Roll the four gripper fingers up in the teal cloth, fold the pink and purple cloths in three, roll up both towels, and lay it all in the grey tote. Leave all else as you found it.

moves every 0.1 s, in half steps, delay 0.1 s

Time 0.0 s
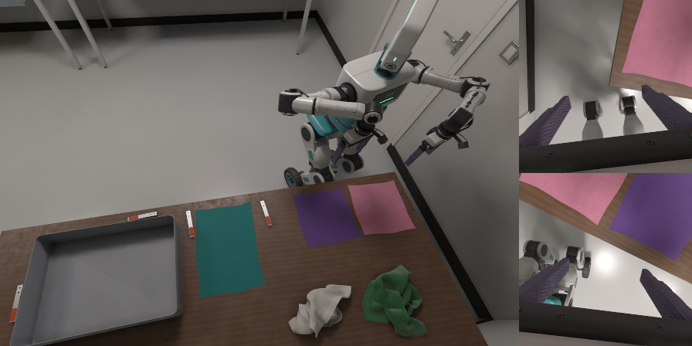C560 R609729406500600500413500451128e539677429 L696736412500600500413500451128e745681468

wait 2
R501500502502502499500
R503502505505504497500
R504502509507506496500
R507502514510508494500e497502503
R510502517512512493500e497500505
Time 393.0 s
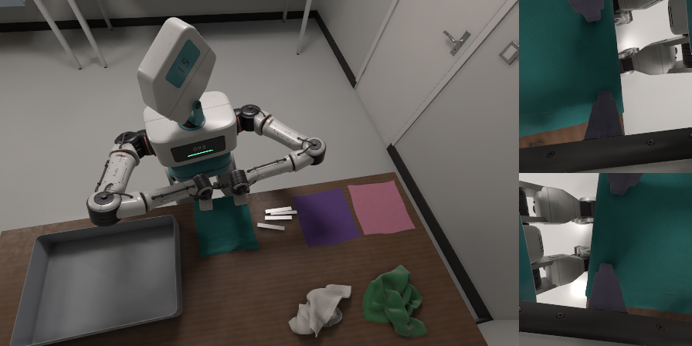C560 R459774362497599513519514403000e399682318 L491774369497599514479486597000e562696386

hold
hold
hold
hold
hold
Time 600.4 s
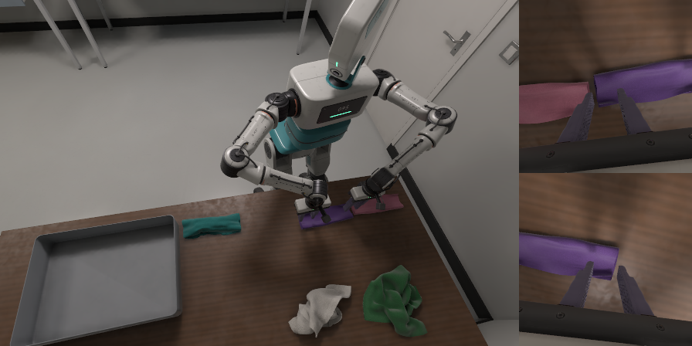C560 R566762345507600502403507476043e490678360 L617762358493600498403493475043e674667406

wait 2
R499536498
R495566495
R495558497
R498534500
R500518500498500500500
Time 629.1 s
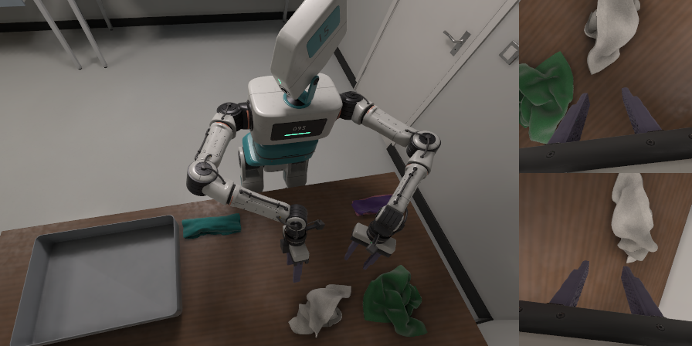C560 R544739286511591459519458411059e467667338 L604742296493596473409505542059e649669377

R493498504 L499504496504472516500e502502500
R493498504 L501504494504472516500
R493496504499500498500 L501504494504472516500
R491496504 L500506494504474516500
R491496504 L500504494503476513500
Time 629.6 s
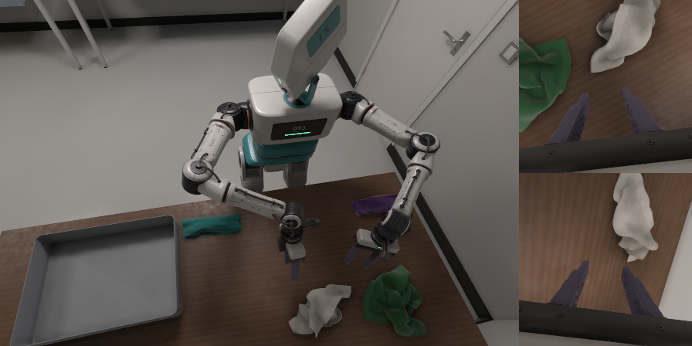C560 R542738287512590459518457411059e463667339 L604743294486596475402489516059e650671377

R492496506 L501504494503476513500
R490496506500498498500 L501504494503476513500
R490496506 L501506494503478511500
R490496506 L500506492503480511500
R490496506498500500500 L500506492503480511500
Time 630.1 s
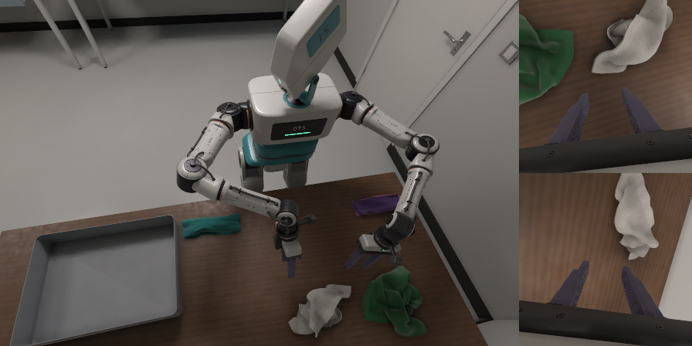C560 R539737289514590459519457412059e460667340 L604745292480594474403478494059e651673377

R490496506499500498500 L502506492503482511500
R493498504 L499504496500490506500
hold
L500500500500500500500
hold
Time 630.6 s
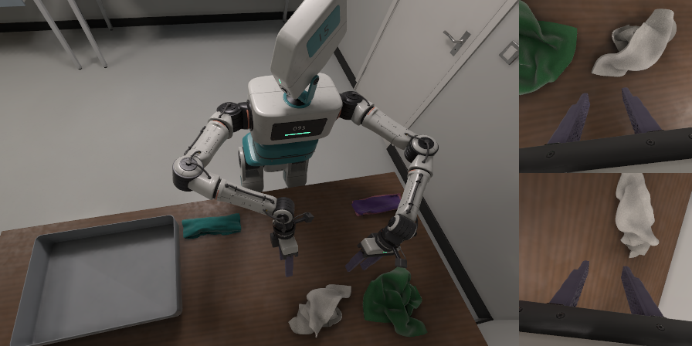C560 R538737290515590459518456412059e457667341 L604746291478594473405473486059e651675377

L500500500500498500500
R495498503 L501504496501492504500e498494500
R490496506 L501506494502486507500
R488494505499498498500 L500506492502484509500
R488494505 L500506492502486509500
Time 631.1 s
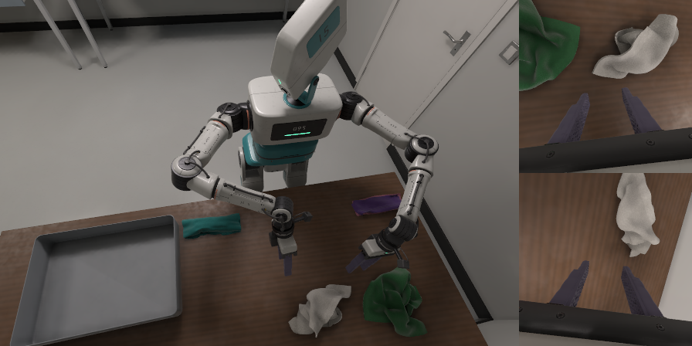C560 R536736291515590458519456412059e455667341 L604747290476593472408469477059e651674377

R486494507 L502508490502486509500
R487494509499500498500 L501508490502486507500
R488494507 L500510492502488507500
R488496507 L500510492502488507500
R486496507500498498500 L504510491500490506500
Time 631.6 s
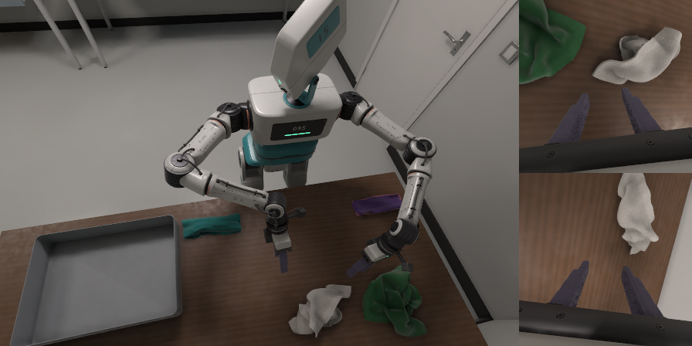C560 R533734292517589457518455413059e450667344 L604749288473592471414463465059e650677376

R485494509499498498500 L502510490501490504500
R485494509 L502510490501490504500
R485494509499500498500 L501510490501492504497
R486494507e481494512 L502512490501492504500
R485494509499498498500 L501512490501494504500
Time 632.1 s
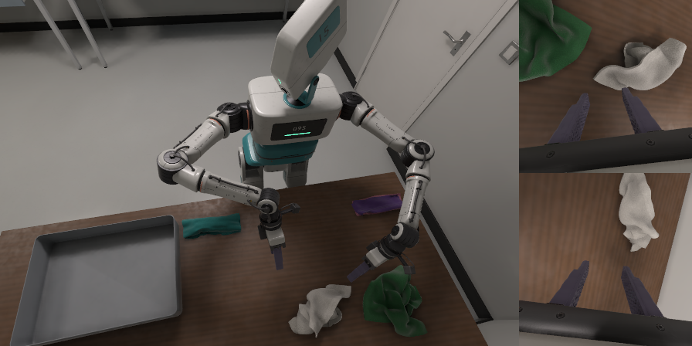C560 R529733295519588456518453414059e444667347 L605752285471591470419460457059e649679375

R485492509 L501512490501494502500
R485494509 L502512490501494502500
R483494508499500498500 L502512490500496502500
R483494510499498498500 L502512490500496502500
R483492510499498498500 L501512490
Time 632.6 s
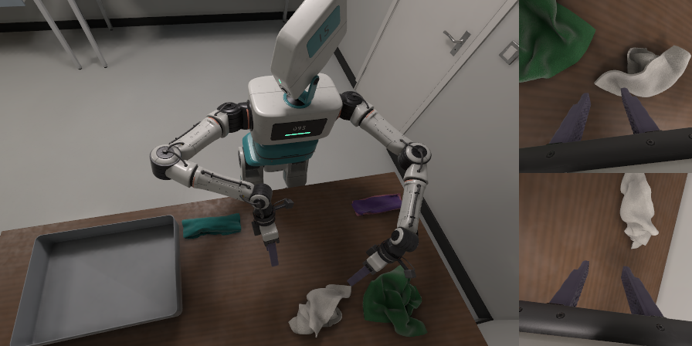C560 R524731297522587455518452414059e438667350 L605755282470590469422458453056e648682374

R485492509 L502514490500498502500
R485494509499500498500 L502516490
R483494510499498498500 L502518490
R481492512497498497500 L499526489
R478490515497498495500 L495536486
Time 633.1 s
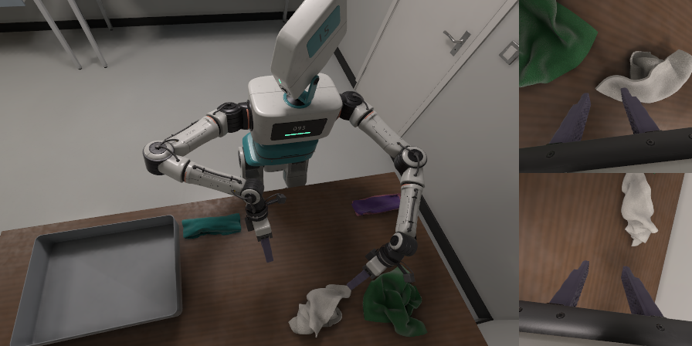C560 R520729300524585454518449416059e432668355 L606761279470590469423458453056e645686372

R473488516497498495500 L492548483
R473490518497498495500 L492550483
R483494512 L494534490
hold
hold
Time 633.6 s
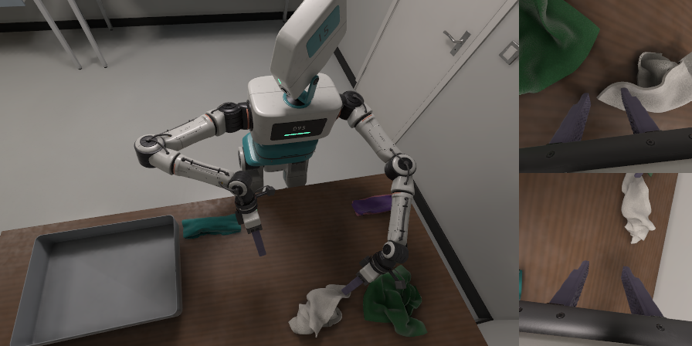C560 R515727304528583452517447417059e425670361 L604770277470590469423458453056e639692369

L500500500
L500500500500500500495
L497502497
L495502497500500500489
L493504496
L493504496500500500495
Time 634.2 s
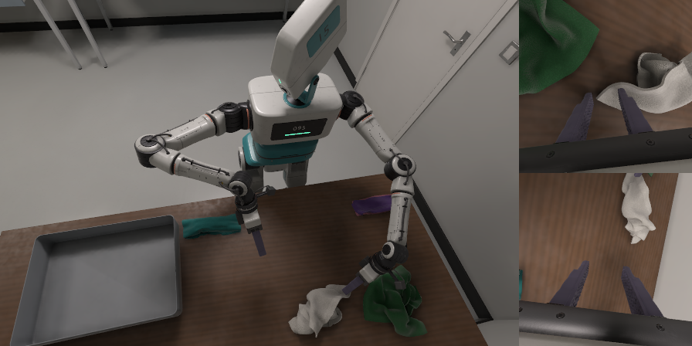C560 R515727303528584453517447417059e425670361 L603770276470590469423458452045e638692369

L495502497
L497502497500500500494
L497504497
L496504499500500500494
L496504499
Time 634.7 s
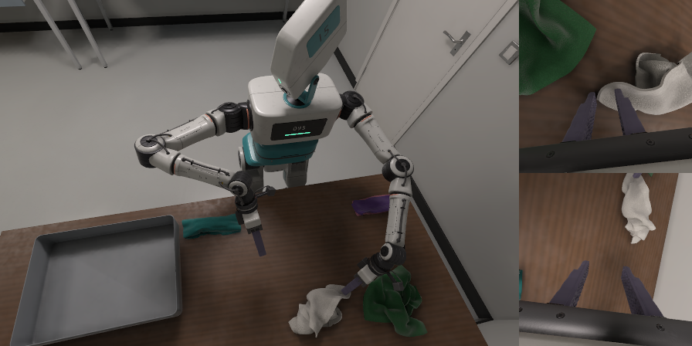C560 R515727303528584453517447417059e425670361 L602771275470590469423458453028e637693368

hold
hold
L500502498500500500494
hold
L498502500
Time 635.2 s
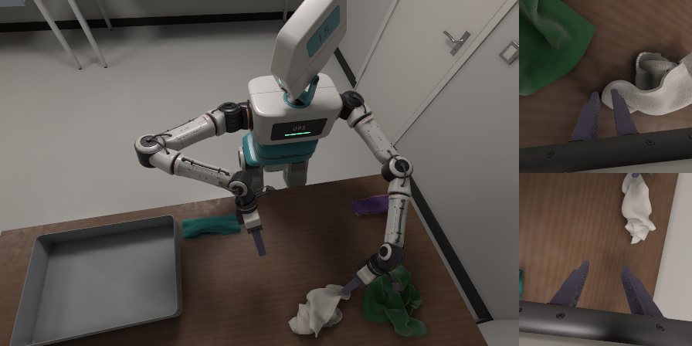C560 R515727303528584453517447417059e425670361 L602772275470590469423458452022e636693368

hold
L498500500500500500478
hold
hold
L502500500
hold
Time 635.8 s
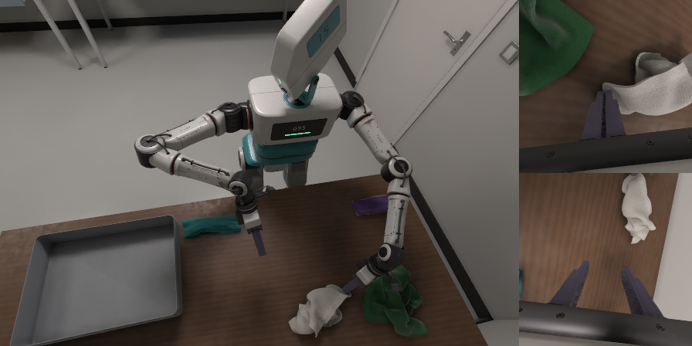C560 R515727303528584453517447417059e425670361 L601772275470590469423458452003e636693367

hold
hold
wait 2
R497498505501498496500 L492462506495508497500e520466509
R492494508502494492500 L484424515487516493500
R489494512501492490500 L481410518488518491500
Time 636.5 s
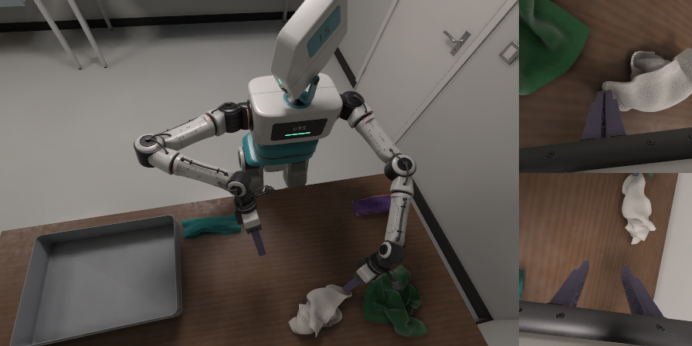C560 R514726304531583454518447417059e423671363 L600763276470589466419458459003e641687369

R491496512502494490500 L481416518490518491500
R494494509502494490500 L483420518488520491500
R494492509502494490500 L485424519488522491500e523452522
R493494511502494490500 L485428519488522491500
R494494509502494490500 L484432521488520491500
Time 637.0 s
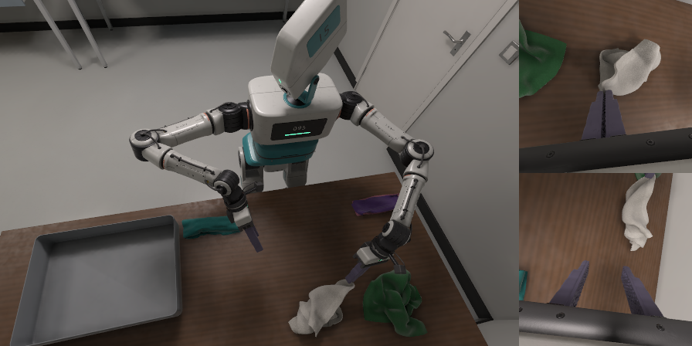C560 R512724307541581457517447417059e417674371 L595742282472588461410462480002e648674375

R496496509502494492500 L484438521488522491500
R498496508502496492500 L486442521490524491500
R498494508500496492500 L487448519488524489500
R496494507500496492500 L489450520487524486500
R498496508502494492500 L488452522487524486500e510474517
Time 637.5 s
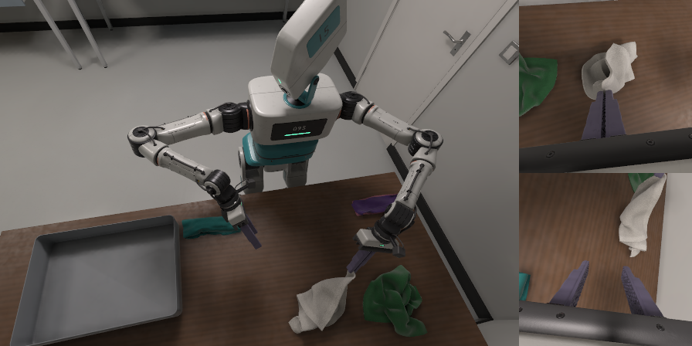C560 R511723309549577460517447417059e414677376 L592726287472586457404471504002e652667379

R498496508502494492500 L488454522487524486500e508472517
R498496508502496492500 L488458522487526486500e508476517
R498496508502496492500 L488458522487528486500
R498496508502496492500 L488460522487528486500
R499496506502496492500 L488460522487526484500
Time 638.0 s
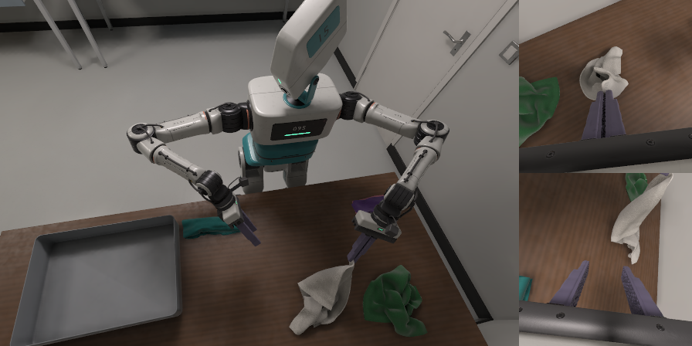C560 R510722311557574464517447417059e412679380 L589714293472584453406486531002e654661384

R499496506502494492500 L488462524487526484500
R498494508501494494500 L487460526485526484500
R498494508501496494500 L489460526485526484500
R499496506502496492500 L489458526487526484500
R499496506502496492500 L489456526487526484500
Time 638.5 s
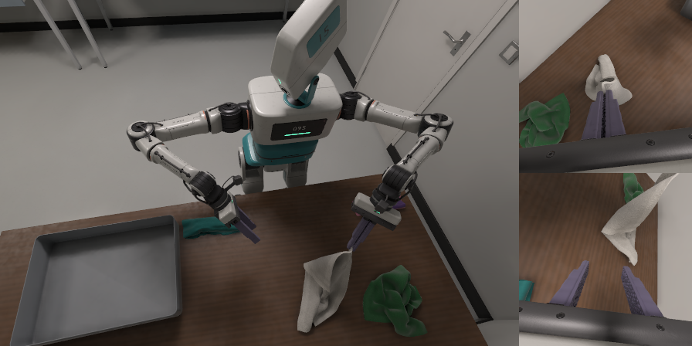C560 R510721313563571468517447417059e410680384 L585703300473581449416505554002e656657388

R500494506502494492500 L489456528487524484500e505476520
R502494509502494492500 L488454530487524484500
R500494508502496492500 L488450532487524484500
R500494508502496492500 L490450532487522484500
R502494509502494492500 L489448534487522484500
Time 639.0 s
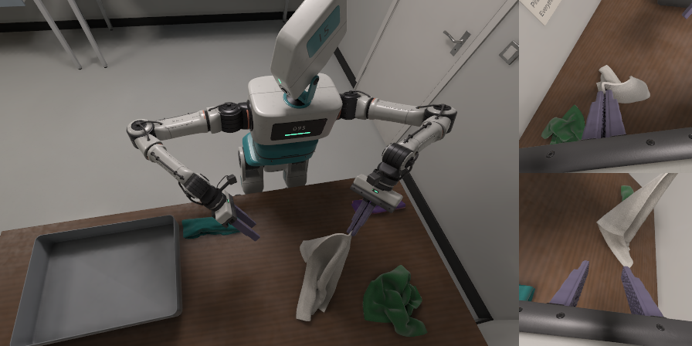C560 R510719315570566472517447417059e409681386 L582690309473579445432525569002e658651393

R502494507502494492500 L487446536487522484500
R504492507502494490500 L486444538487522484500
R506492510504494491500 L488442540487522484500e500474523
R506492510504494493500 L487440542485522484500e500474525
R506492510502494492500 L487440544485522484500e498476522
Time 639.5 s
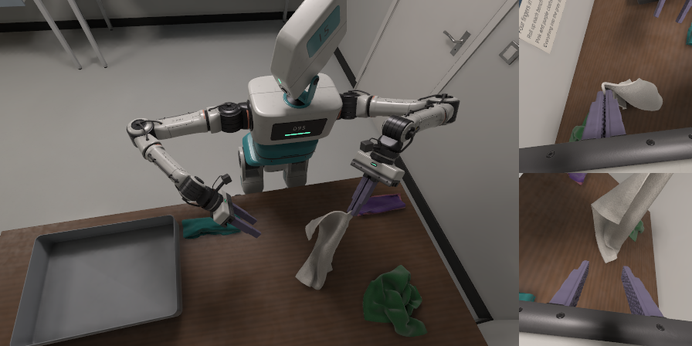C560 R511717318576561478518448416059e409681387 L579674320472575440452543576002e658645399

R506492510502496490500 L486440546485522484500
R508492508504496491500 L486436546485522484500
R508492508504494491500 L486436548486524482500
R508492510504494491500 L486436548484524482500
R508494510504494493500 L486440546485520484500
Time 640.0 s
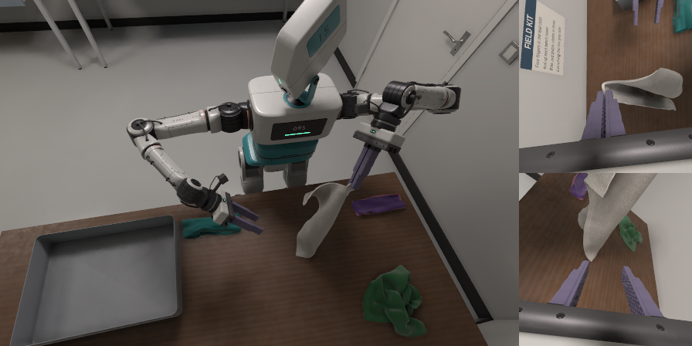C560 R513715320582555484517450415059e409682388 L575657333471571436478560577002e657640404

R505496505501496494500 L491462529490512489500e494482517
R502498500
hold
L500500498
hold
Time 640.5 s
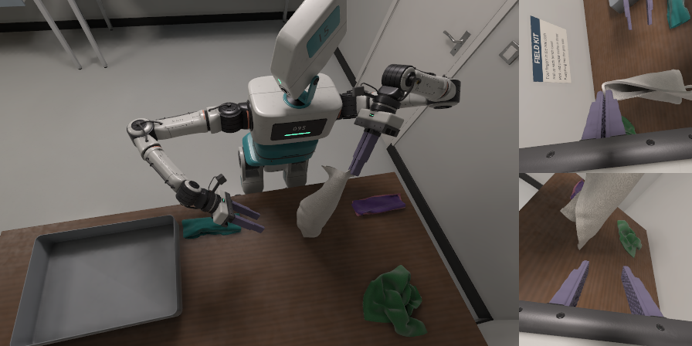C560 R514714321584553486518450415059e409682388 L574652336471570434485564575002e656637407

hold
hold
R500500502
hold
hold
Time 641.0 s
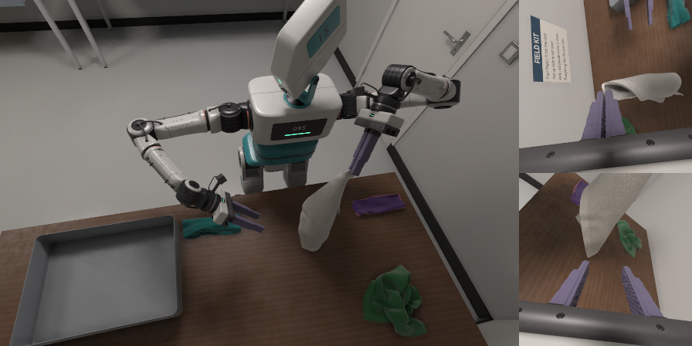C560 R514714321584553486518450415059e409682388 L574652336471570434484564575002e656637407

hold
hold
hold
hold
hold
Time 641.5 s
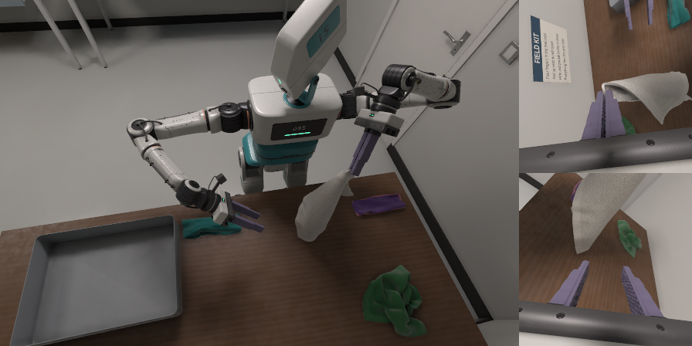C560 R514714321584553486518450415059e409682388 L574652336471570434484564575002e656637407

hold
hold
hold
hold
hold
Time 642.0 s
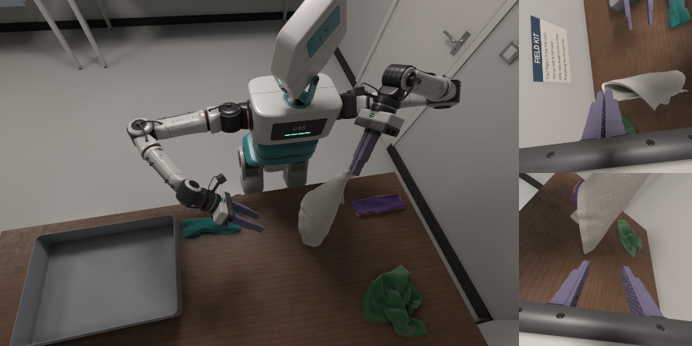C560 R514714321584553486518450415059e409682388 L574652336471570434484564575002e656637407

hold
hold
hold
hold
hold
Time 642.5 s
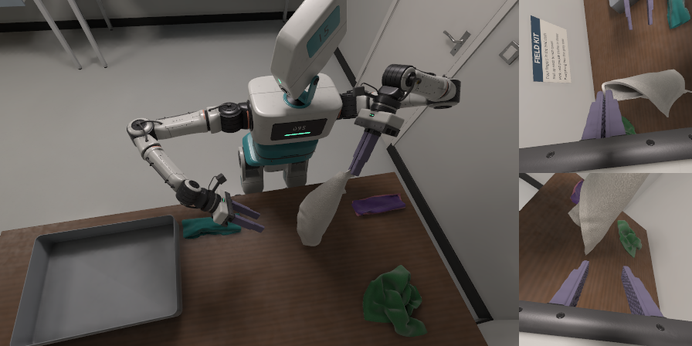C560 R514714321584553486518450415059e409682388 L574652336471570434484564575002e656637407

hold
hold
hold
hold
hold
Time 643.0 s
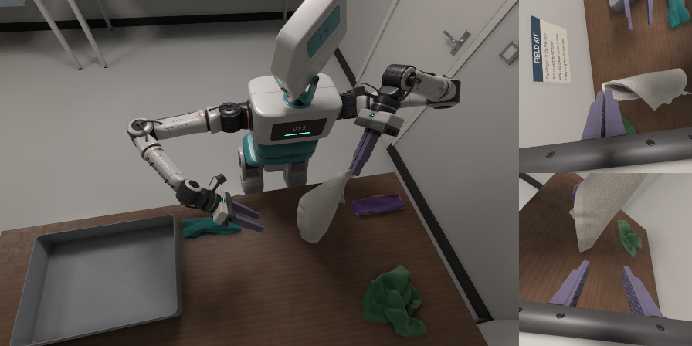C560 R514714321584553486518450415059e409682388 L574652336471570434484564575002e656637407

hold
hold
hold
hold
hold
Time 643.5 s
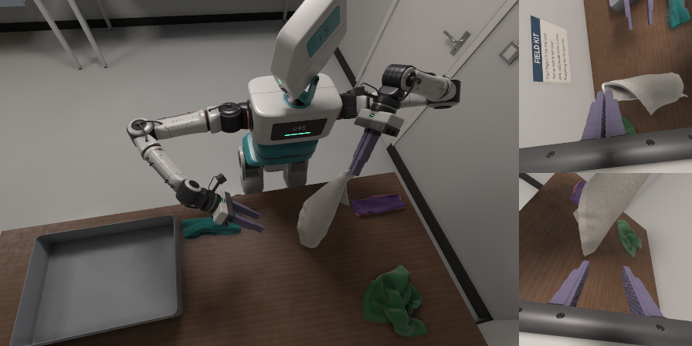C560 R514714321584553486518450415059e409682388 L574652336471570434484564575002e656637407

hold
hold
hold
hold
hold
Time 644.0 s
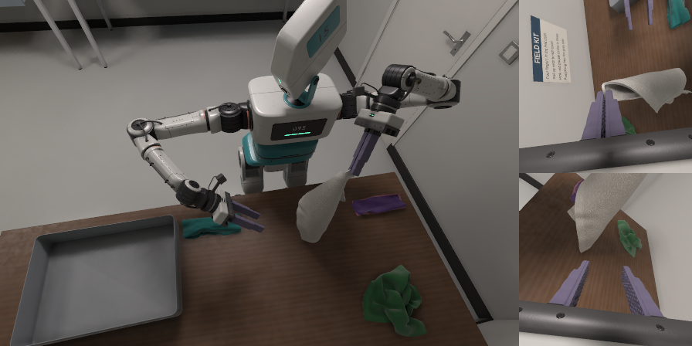C560 R514714321584553486518450415059e409682388 L574652336471570434484564575002e656637407

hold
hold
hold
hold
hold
